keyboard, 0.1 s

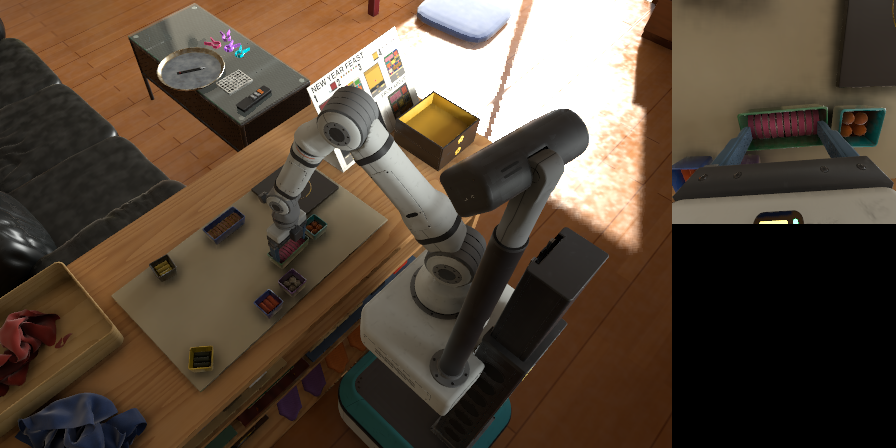R -134 1261 838, -1 100 1, 64 0 77, 95. Base. Camera 1308, 0 81 59, 100 0 0

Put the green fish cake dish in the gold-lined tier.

> r7 z5
